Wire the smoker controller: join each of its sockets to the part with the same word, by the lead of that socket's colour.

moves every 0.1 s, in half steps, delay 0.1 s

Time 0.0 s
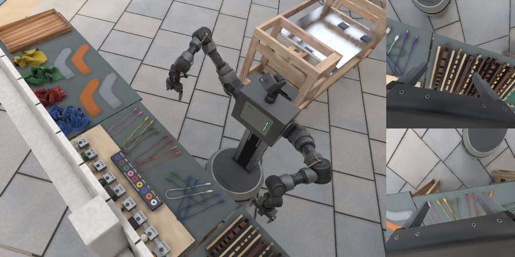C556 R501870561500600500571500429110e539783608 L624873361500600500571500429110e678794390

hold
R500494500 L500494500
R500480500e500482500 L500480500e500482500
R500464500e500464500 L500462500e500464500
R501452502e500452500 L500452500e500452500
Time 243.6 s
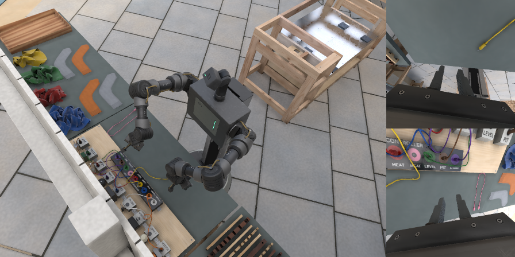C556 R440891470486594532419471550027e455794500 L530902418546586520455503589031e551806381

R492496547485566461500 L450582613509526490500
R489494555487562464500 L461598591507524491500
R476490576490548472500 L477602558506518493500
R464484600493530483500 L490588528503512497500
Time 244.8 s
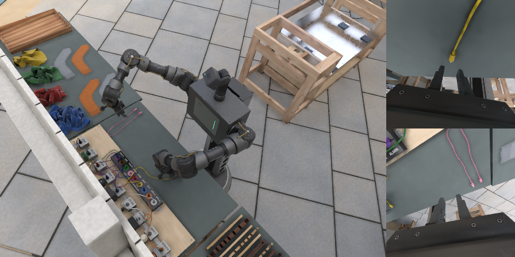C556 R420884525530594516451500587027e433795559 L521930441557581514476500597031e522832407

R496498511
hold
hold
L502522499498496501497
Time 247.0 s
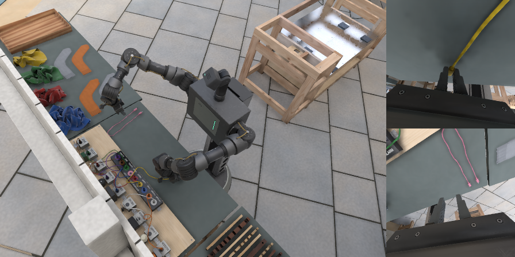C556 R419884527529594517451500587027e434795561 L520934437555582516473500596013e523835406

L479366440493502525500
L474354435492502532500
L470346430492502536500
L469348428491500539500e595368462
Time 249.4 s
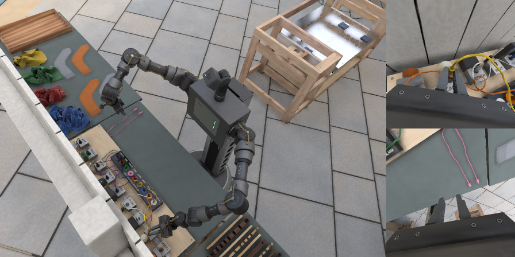C556 R419884527529594517451500587027e434795561 L477913342421559484480500598013e585835363

L498522505
hold
hold
hold
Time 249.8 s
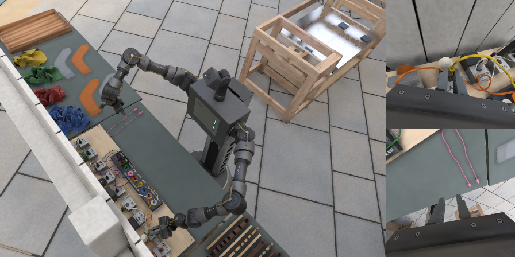C556 R419884527529594517451500587027e434795561 L476917343421558483480500598013e583841364

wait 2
L498510505
L496520511
L496524511500502500500e485508504
L498520505e486504504
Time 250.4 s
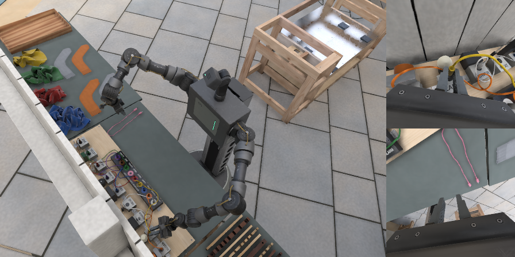C556 R419884527529594517451500587027e434795561 L476919344421559484480500598013e582842364

L500514500e494508502
L500512500
L500510500
L503510501
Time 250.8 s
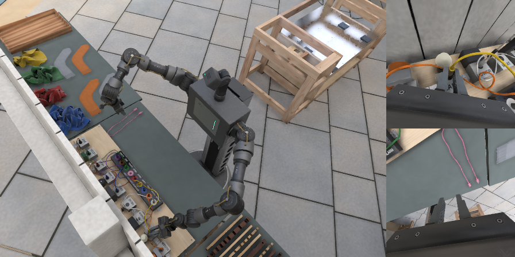C556 R419884527529594517451500587027e434795561 L475922345420559484481500598013e581843364

L500508500
L500510500
hold
hold
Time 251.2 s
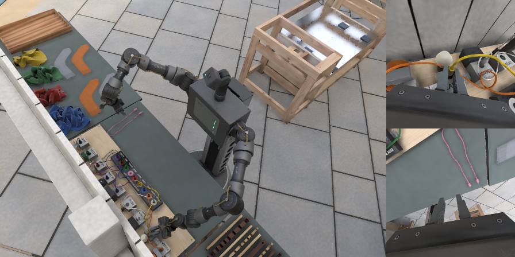C556 R419884527529594517451500587027e434795561 L475923345420558484481500598013e580845365

hold
L500516500501500497500
L500522500
L500528500500500496500
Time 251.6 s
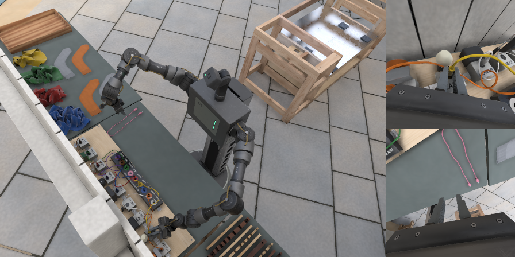C556 R419884527529594517451500587027e434795561 L475924345420558484481500598013e580845365

L500530500
L500534500501500493500
L500534500
hold
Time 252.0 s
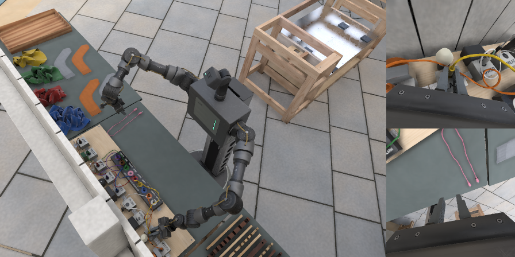C556 R420884527529594517451500587027e434795561 L475926345420558484480500598013e579847365

L503528501
L502518499502500495500
L500508500501500497500
L500504500
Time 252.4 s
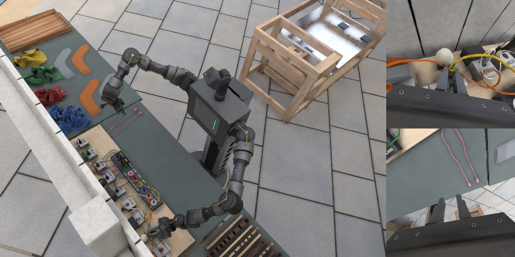C556 R419884527529594517451500587027e434795561 L475926345420558484480500598013e579847365

L500500500
hold
L500500500500500500500
hold
hold
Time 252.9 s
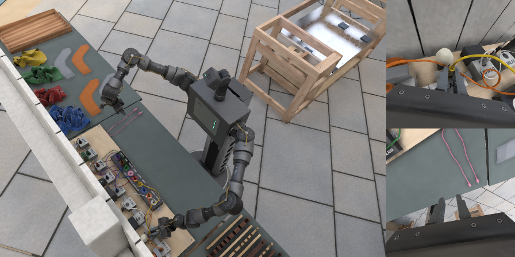C556 R419884527529594517451500587027e434795561 L475926345421558484480500598013e580846365

L500498500
hold
L500496500
hold
hold
L500496500500500500515
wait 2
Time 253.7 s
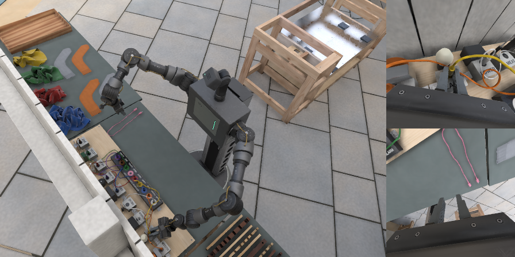C556 R419884527529594517451500587027e434795561 L475926344421559484480500598018e580846365

hold
hold
hold
R503512518499500498503 L517484504
R508528540498500494500 L534464509502500499500
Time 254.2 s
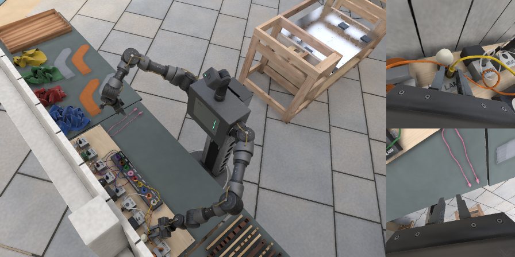C556 R419884527529594517451500587027e434795561 L476925345421559484480500598028e580846365

R516546569494500492500 L550436511505496491500e562450482
R521558589489498489500 L558414514512492482500
R522572608485494491500 L563396514519484468500
R522582617484490494500 L568394517526478454500
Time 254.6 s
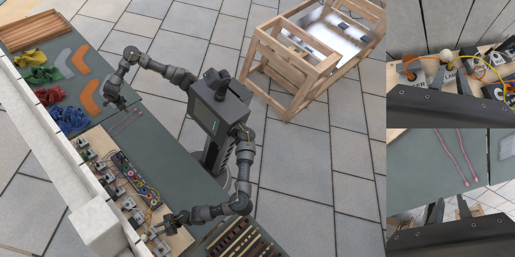C556 R422893541535593513450507586030e433801573 L486912346426565484476497597028e590837362

R521590621488486497500 L586408518531474445500
R522592619494482501500 L606428520534472442500
R520594609507472501500 L622450522535470439500e492412517
R517592595520464502500 L629462523535470439500e484426518
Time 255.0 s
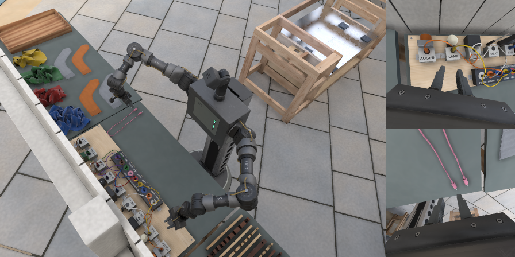C556 R427911564536593510442514580030e436813595 L503896350455589490458489590028e593816363

R508584570528464503500 L632470524534470438500e479442518
R504572544527468502500e476544454 L634474528535470439500e481452517
R501550522518480501500e481538465 L637472531533472440500e483456516
R501532508e490530482 L638470532533474445500e485460515
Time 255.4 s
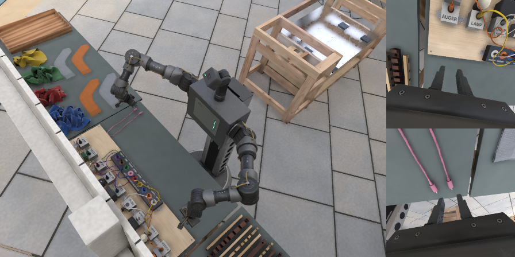C556 R428927577530590533425501566030e433822592 L529890355493600506437491577028e591805366

R501514502 L624470530528478453500e493464514
L602476524520482465500e497466514
L568484517512488477500e500474511
L541492509507494486500e500488504
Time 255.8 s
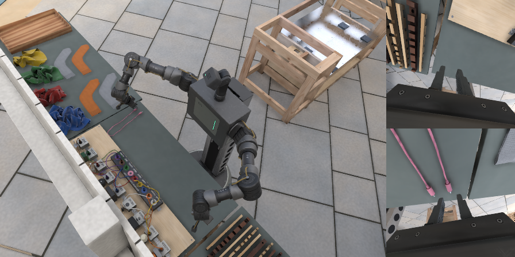C556 R429930578529589535424500564030e432826590 L551884361519595523425498566028e591797368

L517496504
hold
hold
hold
R499524498500500500497e496518491
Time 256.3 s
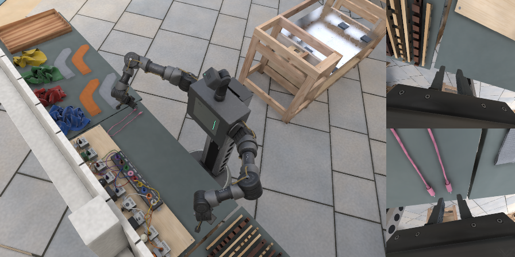C556 R428930578529589535424500565030e432826590 L554884361522594526424500565028e591796369

R498546496500500500494e494538487
R497552497e492540486 L500500500
R497542499500500500493e496534491
R500526500e495522493
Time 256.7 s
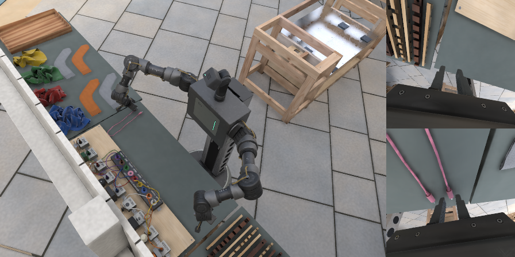C556 R428937577529589535424500565024e431831587 L555884361522594526424500565028e591796369

R503516501e499514498
hold
R500504500
hold
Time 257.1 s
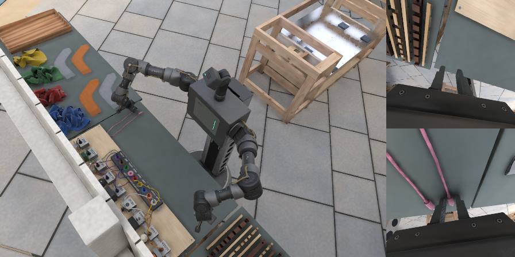C556 R428941577529589535424500564023e431834587 L555884361522594526424500565028e591796369

R499500498500500500477
hold
hold
hold
hold
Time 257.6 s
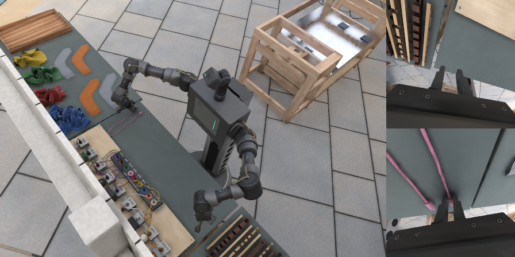C556 R428941577529589535424500564012e431834586 L555884361522594526424500565028e591796369

hold
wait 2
R501478497498500501500
R501452493496500502500
R499418483492500508500
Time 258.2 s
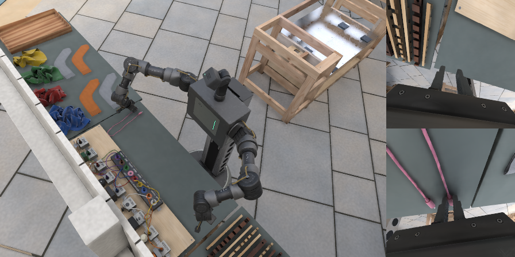C556 R428938577529589534423500564012e431834587 L554884361522594526424500565028e591796369

R499396472487502514500
R501380452479502522500
R502378429473504524500e535450561
R505396400471504528500e522452530
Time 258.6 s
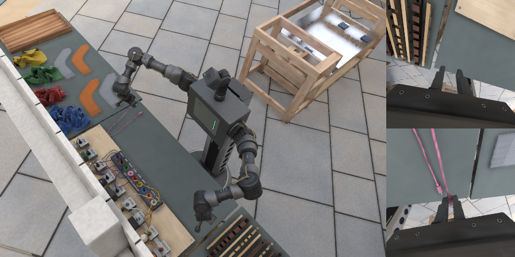C556 R428918569519595524424498565012e436825599 L555884361522594526424500565028e591796369

R507420373468504531500e507458501
R508454355466504532500e492472475
R508478346464504533500e480482454
R510496346463504535500e472488440
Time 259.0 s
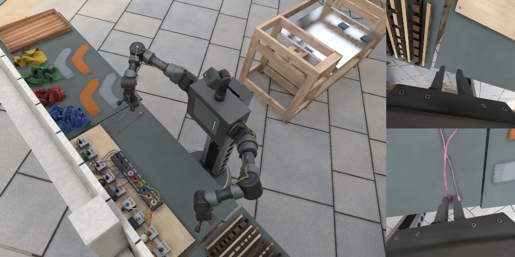C556 R429904545498600502426497568012e438817601 L555884361522594526424500565028e591796369

R511504343461504536500e466496421
R511506343459502537500e465500402
R510506341459502537500e464504380
R512506340459504537500e467512357
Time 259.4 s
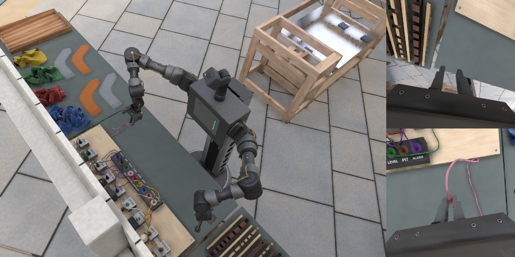C556 R431904514473594478429496570012e432815585 L555884361522594525424500565028e591795369

R513504342461504536500e475520341
R512504345463504535500e489526322
R512502345463504535500e508528310
R514504344465502535500e526534297
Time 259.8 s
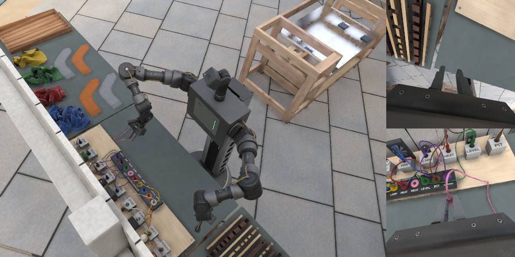C556 R433905484451576458432497573012e427817554 L555884361522594525424500565028e591796369

R516508343468502531500e545540300
R517518342469502529500e559554318
R513532353474502526500
R507548384482502519500
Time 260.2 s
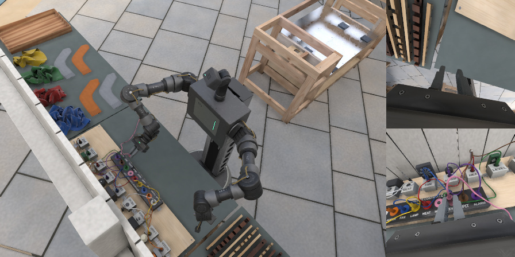C556 R436907454437555444433500575012e435825517 L555884361522594526424500565028e591796369

R501558421489500511500
R496550460
R496532485e510506487
R498516496
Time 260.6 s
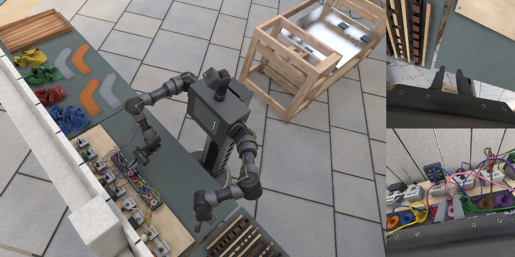C556 R436917440433546441434500575012e443834503 L554884361522594526424500565028e591796369

hold
hold
hold
hold
R504512498
